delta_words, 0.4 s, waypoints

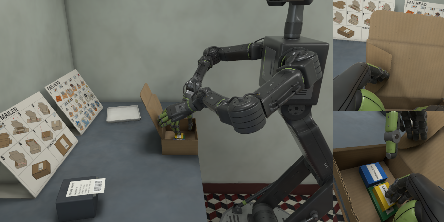R 79 552 1158, 14 98 -12, -84 6 -54, 49, tips 15 15 124, 21 80 126, 4 78 124, -13 83 121, -27 82 109. L 17 454 1083, -16 74 66, 97 0 23, 96, tips 15 12 123, 23 -102 125, 4 -105 126, -12 -107 122, -28 -104 102. Base. Camera 605, -1 36 93, 100 2 0

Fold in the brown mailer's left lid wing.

R right 5 down 18 away 3 tipaway 1 tipright 3 open 11t500500500i500500500m497522504r500505502 L left 10 down 5 away 3 ccw 1 tipleft 1t500500500i499497499m500499499r500500500l499500500 B500500500
